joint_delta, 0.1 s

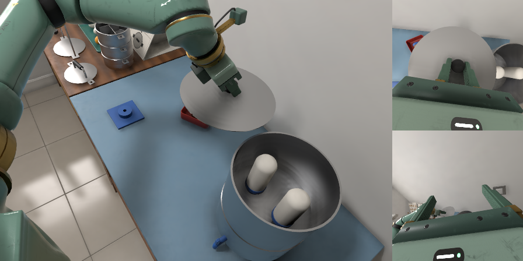R joints 101 42 -39 120 -133 77 29, 464 -93 675, 73 68 -7, 66 -73 -19, 110. L joints 110 74 -94 118 -134 89 26, 512 365 328, 54 5 -84, 11 -99 1, 29. Torso joints 344. Base. Camera 269 -25 737, 24 56 -79, 95 -32 6

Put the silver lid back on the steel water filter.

R499501501501501499500500 L482438515507507481513471 B500500500
